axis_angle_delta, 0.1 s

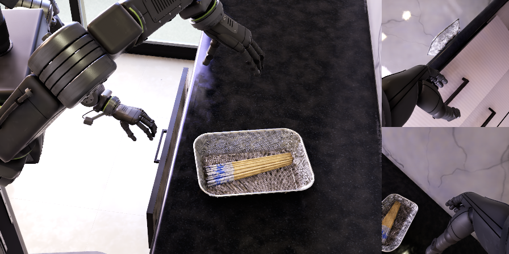R 509 -34 659, -1 0 -100, 98 -17 -1, 81, tips 13 -10 103, 18 89 104, 3 90 105, -11 90 102, -24 88 86. L 307 293 115, 43 -21 -88, -79 39 -48, 55, tips 13 -6 105, 18 -73 106, 3 -74 105, -10 -74 102, -23 -73 92. Base. Camera 371 -892 1362, 5 70 -71, 100 -6 1

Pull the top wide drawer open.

right position: 0.0 0.0 0.0
left position: 0.4 -0.1 -0.4; gripper: 5.5; thumb: 0.0 0.0 0.0; index: 0.0 0.0 0.0; middle: 0.0 0.0 0.0; ring: 0.0 0.0 0.0; little: 0.0 -0.3 -0.1
base: 0.0 0.0 0.0
